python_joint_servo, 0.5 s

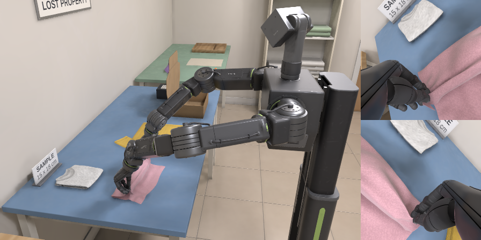R joints 86 18 -118 68 72 -48 65, 626 -95 54, -20 0 -98, 98 -1 -20, 0, tips 12 37 104, 19 41 105, 3 40 106, -11 38 102, -24 40 92. L joints 87 24 -119 68 75 -44 57, 632 143 54, -20 0 -98, -98 1 20, 0, tips 14 -38 105, 19 -46 107, 3 -37 105, -10 -38 102, -23 -40 92. Torso joints 755. Base. Camera 247 1091 821, 16 -89 -42, -98 -17 -1
right.servo_j([1.505, 0.317, -2.054, 1.182, 1.252, -0.831, 1.126])
right.gripper.move(0.000)
right.move_thumb(0.012, 0.037, 0.104)
right.move_index(0.019, 0.041, 0.105)
right.move_middle(0.003, 0.040, 0.106)
right.move_ring(-0.011, 0.038, 0.102)
right.move_little(-0.024, 0.040, 0.092)
left.servo_j([1.515, 0.414, -2.070, 1.185, 1.311, -0.774, 0.993])
left.gripper.move(0.000)
left.move_thumb(0.014, -0.038, 0.105)
left.move_index(0.019, -0.046, 0.107)
left.move_middle(0.003, -0.037, 0.105)
left.move_ring(-0.010, -0.038, 0.102)
left.move_little(-0.023, -0.040, 0.092)
torso.move(0.755)
base.move(0.000, 0.000, 0.000)

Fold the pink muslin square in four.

right.servo_j([1.522, 0.345, -2.092, 1.284, 1.248, -0.843, 1.197])
right.move_thumb(0.018, 0.069, 0.083)
right.move_index(0.014, 0.019, 0.093)
right.move_middle(0.005, 0.028, 0.099)
right.move_little(-0.023, 0.040, 0.092)
left.servo_j([1.515, 0.446, -2.080, 1.267, 1.293, -0.798, 1.036])
left.move_thumb(0.018, -0.076, 0.082)
left.move_index(0.015, -0.021, 0.094)
left.move_middle(0.005, -0.028, 0.099)
torso.move(0.754)
